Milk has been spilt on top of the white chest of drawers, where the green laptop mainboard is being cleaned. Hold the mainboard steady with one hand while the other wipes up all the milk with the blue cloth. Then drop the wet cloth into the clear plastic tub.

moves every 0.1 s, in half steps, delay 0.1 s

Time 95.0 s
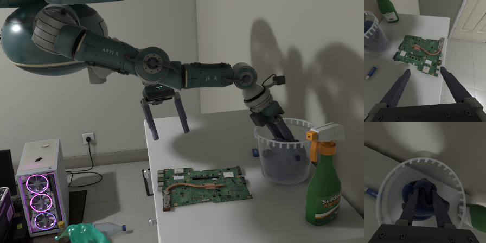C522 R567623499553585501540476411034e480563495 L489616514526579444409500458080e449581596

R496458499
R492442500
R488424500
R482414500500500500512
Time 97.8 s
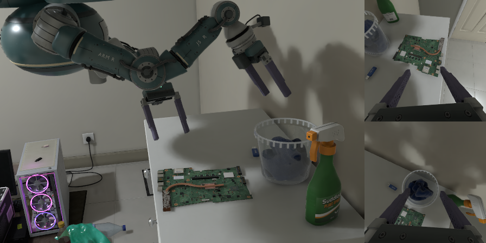C522 R556585498553585501540476411080e479565490 L489616514526579444409500458080e449581596

hold
hold
hold
hold
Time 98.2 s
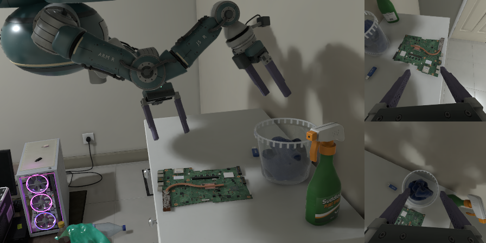C522 R556585498553585501540476411080e479565490 L489616514526579444409500458080e449581596

done
